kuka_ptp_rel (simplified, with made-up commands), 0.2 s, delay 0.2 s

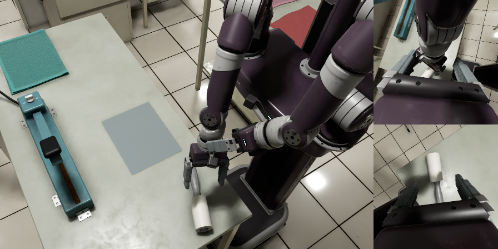R joints -36 5 77 75 93 7 56, 372 74 140, 25 33 -91, 92 -38 12, 94. L joints 1 -6 33 140 102 39 -8, 313 58 295, 32 -61 -73, -94 -13 -31, 94. Torso joints 887. Camera 688 396 1026, -35 -48 -81, -85 53 5

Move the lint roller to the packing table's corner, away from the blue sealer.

R: PTP_REL {A1 -0.02, A2 -0.07, A3 0.07, A4 0.00, A5 0.02, A6 -0.01, A7 -0.01}
L: PTP_REL {A1 0.79, A2 -1.23, A3 -5.47, A4 2.69, A5 -5.74, A6 -0.48, A7 6.37}
